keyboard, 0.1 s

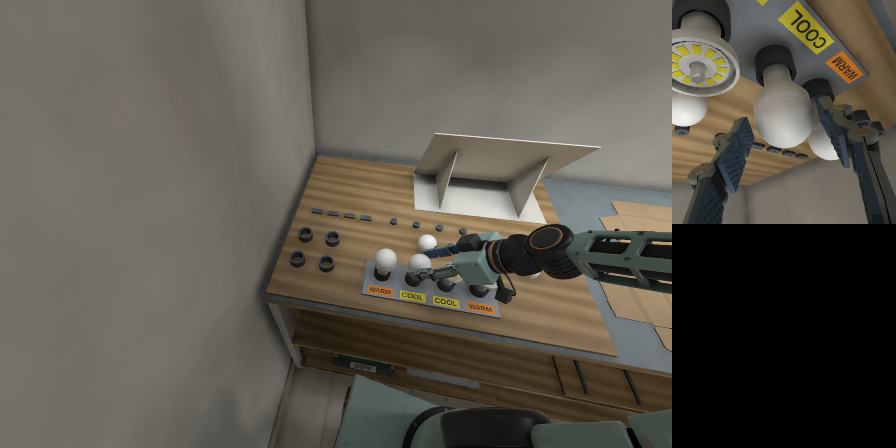R 219 580 360, -47 78 41, -66 0 -76, 66. Base. Camera 693, 0 77 64, 100 0 0

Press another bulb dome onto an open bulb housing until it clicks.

> r5 s1
